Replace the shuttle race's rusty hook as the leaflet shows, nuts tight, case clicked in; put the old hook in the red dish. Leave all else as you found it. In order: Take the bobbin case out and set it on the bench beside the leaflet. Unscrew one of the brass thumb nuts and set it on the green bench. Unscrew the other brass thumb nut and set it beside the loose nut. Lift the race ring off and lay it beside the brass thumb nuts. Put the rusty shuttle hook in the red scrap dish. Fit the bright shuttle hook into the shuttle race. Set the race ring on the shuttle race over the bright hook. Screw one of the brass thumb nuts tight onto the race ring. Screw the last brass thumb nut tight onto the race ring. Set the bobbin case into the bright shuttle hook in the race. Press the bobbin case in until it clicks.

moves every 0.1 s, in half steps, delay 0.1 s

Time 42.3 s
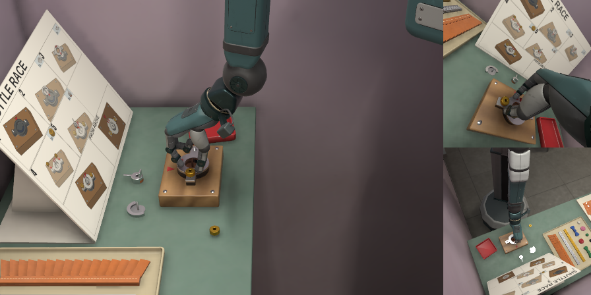C537 R475699503500600500405500531011t516528625i515564625m507543574e516560493

R508500495t498502499
Rt499500500
hold
R503500502
R517500499
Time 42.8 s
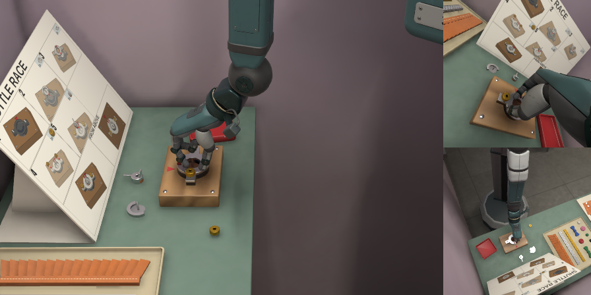C537 R476700502500600500405500531010t515529624i515564625m507543574e516559493

R528500489
R510500452500492500500
R481498423500482500500
R453500443500484500500
R444502485501494498500i502490498
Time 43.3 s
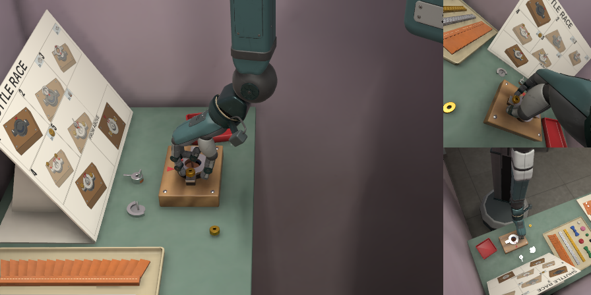C537 R475700492500600500403500523011t515529624i515566626m507543574e514559486

R468498546500510500500i501497500
R510498583497518501500
R547500557500516500500i500501500
R557500511502504501500t487506500
R530502450500490500500t494505499
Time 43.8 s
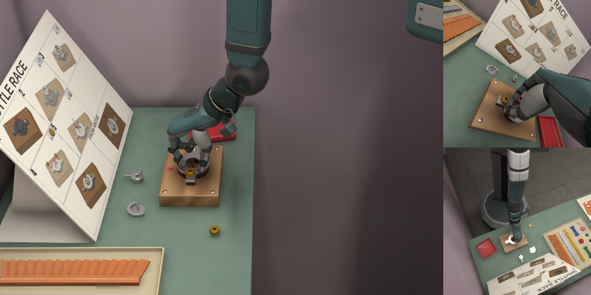C537 R478699502500600500405500532011t517528625i516564625m507544574e516559493

R491500418500480500500t498502499
R455500443i500498500
R444502487i501491499
R468498549500508500500i500497500
R509498582500518500500i500499500
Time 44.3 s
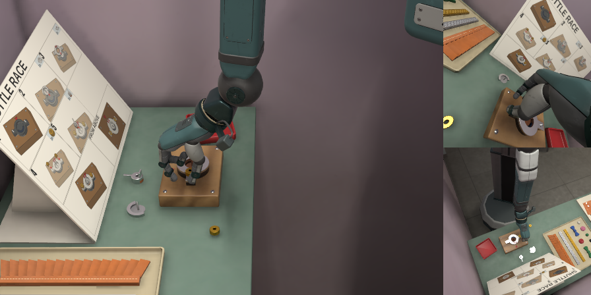C537 R470699495500600500403500525009t519530624i515564625m507543574e514560488

R546500558500516500500t496500500
R560500513502506501500t486502501
R531500453500490500500t491505499
R490500417500480500500t498502500
R454500442500484500500
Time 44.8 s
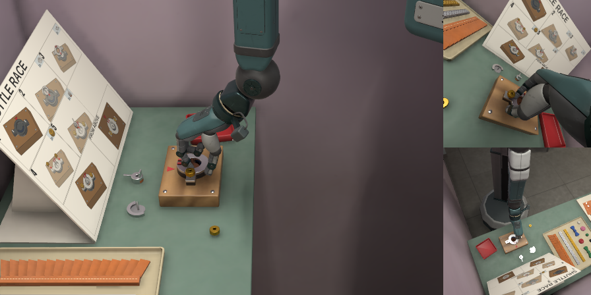C537 R477699494499600500403499526013t515529624i514571627m507544574e514559488

R446502488501494498500i501492498
R469498551500508500500i500498500
R511500582500518500500
R547500557500516500500i500501500
R558498512t488505500
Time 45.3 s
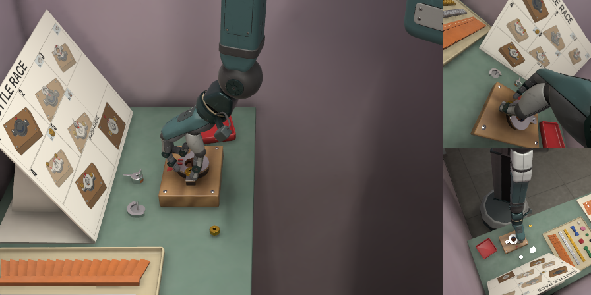C537 R475699502500600500405500531013t519526625i515564626m507543574e516559493

R532500451500492500500t495504499
R489500418500480500500t499501499
R454500442
R445502490i501491499
R469500551500508500500i500497500
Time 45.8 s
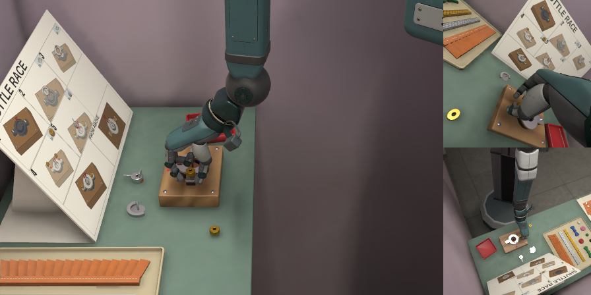C537 R471699492500600500403500523010t515530624i515565625m507543574e514560486

R508500584500518500500i500499500
R530500558500514500500t496500500
R533500520t486503501
R517500484500496500500t490507499
R501500468500494500500t497502500
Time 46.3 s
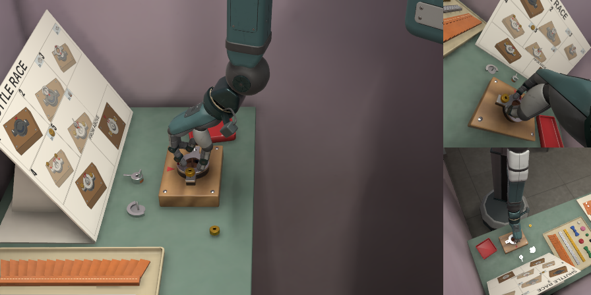C537 R476699501500600500405500531010t517529625i515564625m507543574e516559492

R494500471500494500500
R498500485500496500500t501500500
R499500495
Rt501500500
hold
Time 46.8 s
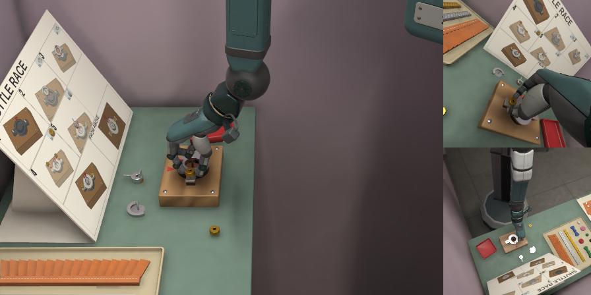C537 R475699497500600500404500528009t515530624i515564625m507543574e515559490

Rt500505500i500496500
Rt500505500
Rt500505500i500495500
Rt501503499i501497499
Rt501507498i501493498m500500498
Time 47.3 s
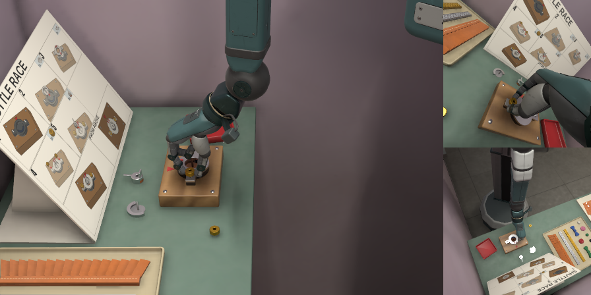C537 R475699497500600500404500528006t515532625i515562626m507543574e515559489

Rt501511496i502490496m500500497
R501498503
R502494501t501511497i502489497m500500497
R500488500m500500497
R500484500m500500497
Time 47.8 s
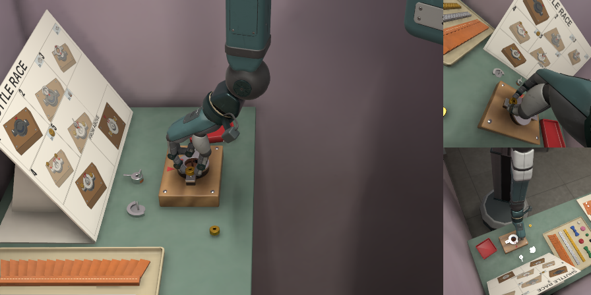C537 R475698497500600500404500528005t515533624i516561625m507544570e515558490

R500484500
R500488500m500500497
hold
hold
Rm500500497
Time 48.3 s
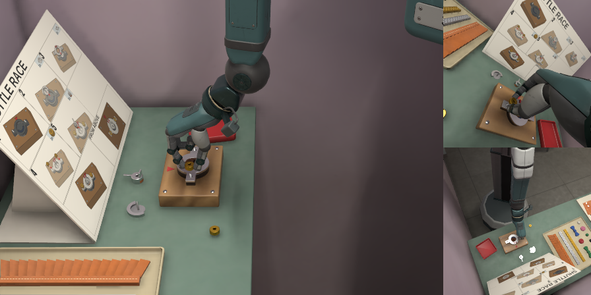C537 R475696497500600500404500528005t515532624i516561626m507544566e515556490

hold
R501492498
R501486494500498500500t502511497m500501498
R504484481500496500500
R507486465500492500500
R509490442500488500500
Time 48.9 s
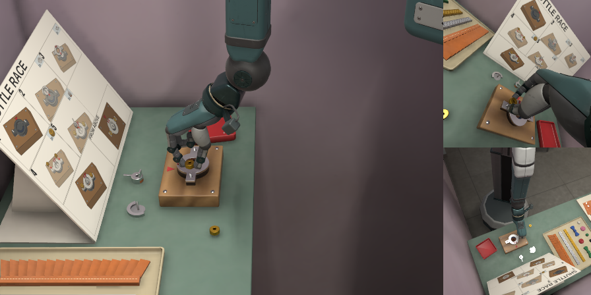C537 R475693495500600500403500526006t515532624i516561626m507545563e514552487

R513496424500484500500
R515500409500480500500
R516500400500476500500
R516500400500476500500
R516502407500478500500
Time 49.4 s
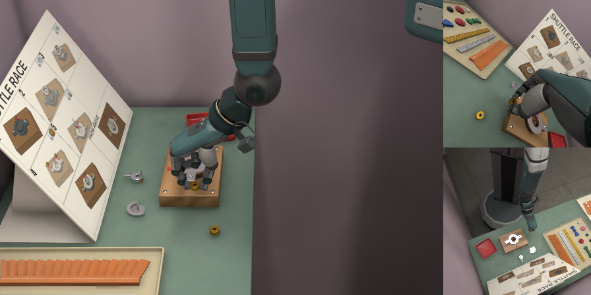C537 R479692473500600500400500509006t515532624i516561626m507545562e512551472

R513508424500482500500
R511518443498488499500
R506536464498492499500
R502554480
R501564494
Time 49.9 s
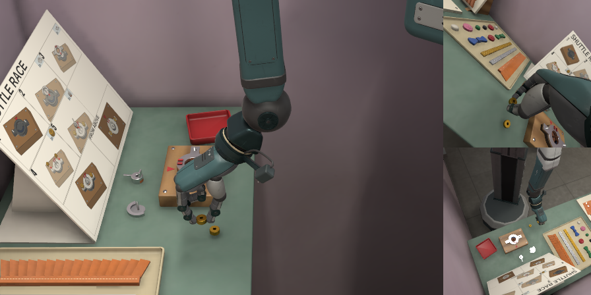C537 R482698458500600500400500496006t515532624i516561626m507545562e512559463

R501562498
R500548500
R500532500
R500518500
R500512500t502509498i501492498
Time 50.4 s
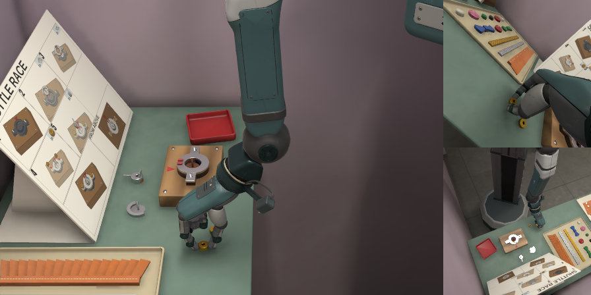C537 R482711458501600500400501496006t515532624i516561626m507545562e513570463

Rt500503499i500497499
Rt500499500i500502500
Rt500497500i500504500
Rt500497500i500504500
hold
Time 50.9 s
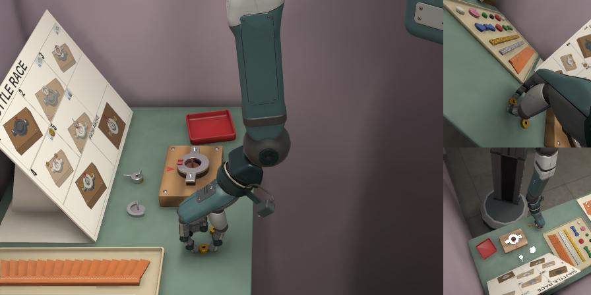C537 R482711458500600500400500496008t515531624i516563625m507545562e513570463

Rt500497500i500503500
R502502501
Rt500497500i499503501
hold
Rt500497500i499503501
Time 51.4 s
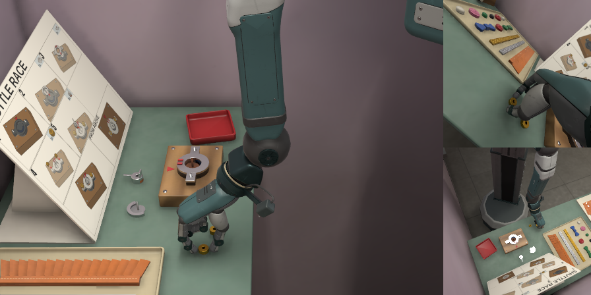C537 R482711458500600500400500496011t515528624i516564625m507545562e513570463

Rt500499500
R501502503500500500500t500501500i500504501
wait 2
R500496500
R500486500
R499470502i500501500m500499502
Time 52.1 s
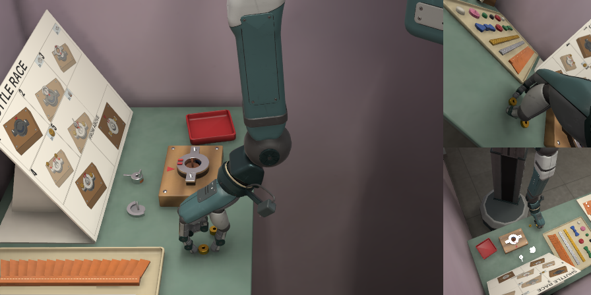C537 R482711458500600500400500496013t515528624i516567626m507545562e513569463

R501456503i499498499m500499506
R502440501m500500507
R501432503500500500500t500494500i499504499m500500506
R499438509500502504500t500482500i500517500m499501504
R500454519499504509500t500482500i500517500m499500502
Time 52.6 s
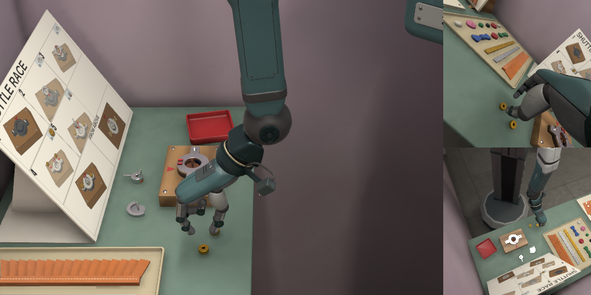C537 R482697458499600500400499496016t515525624i515569625m507544570e512555463

R499474532500508516500m500500502
R498490541499510521500m500499503
R497498547502512524500
R497498552501512526500
R496500556502514524500m500500501
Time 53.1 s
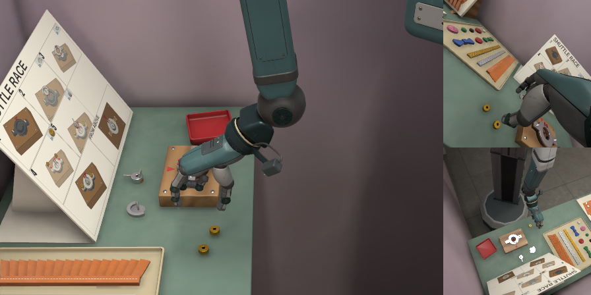C537 R480692468482598501402482504039t515509624i515584625m506543574e512558471

R496500561501514522500
R493498573503518514500
R491496584501520505500
R487494583499518497500
R488496574497516489500
